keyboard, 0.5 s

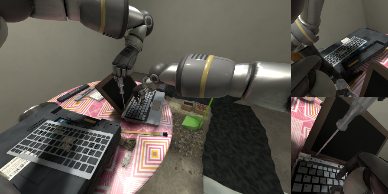R -30 314 363, 0 100 0, -70 0 71, 6, tips 13 26 105, 13 53 105, 5 36 63, -8 34 56, -18 33 50. L -101 172 341, -26 96 8, 36 2 93, 6, tips 13 -27 104, 13 -53 105, 6 -37 53, -8 -34 48, -18 -34 43. Camera 387, 0 61 79, 100 0 0

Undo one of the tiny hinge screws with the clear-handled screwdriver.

R> x1 L> a3 f14 s1 x6
